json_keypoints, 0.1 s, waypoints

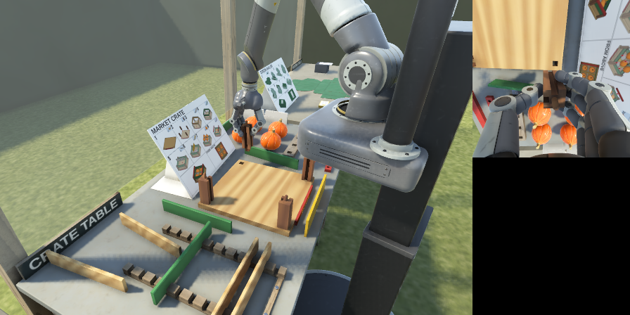R 524 -105 175, 5 1 -100, 97 24 5, 29, tips 0 -25 175, 30 15 176, 0 28 180, -30 14 176. Base. Camera -151 740 677, 57 -65 -51, -76 -65 -2
{"arm": {"points": [518.5, -106.2, 295.2, 500.1, -111.4, 174.2, 547.8, -99.5, 176.4], "thumb": [0.0, -24.5, 175.4], "index": [30.3, 15.1, 176.2], "middle": [0.0, 28.1, 179.7], "ring": [-30.3, 14.3, 175.7]}, "base": [0.0, 0.0, 0.000]}

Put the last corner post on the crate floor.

{"arm": {"points": [525.2, -85.4, 275.5, 514.8, -88.0, 154.8, 547.3, -80.0, 156.5], "thumb": [0.0, -16.3, 173.4], "index": [30.3, 15.6, 176.1], "middle": [0.0, 13.1, 175.7], "ring": [-30.3, 14.7, 176.7]}}
